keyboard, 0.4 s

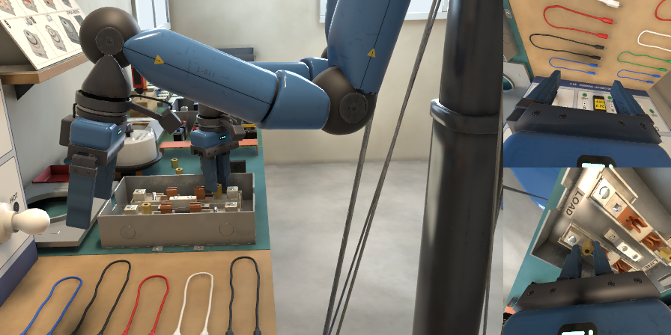R -88 400 997, 0 100 0, -69 0 -73, 25. L -229 273 618, -24 97 -5, 2 -5 -100, 94. Base. Camera 475, -1 35 94, 100 3 0

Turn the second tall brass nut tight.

R> f1 q48
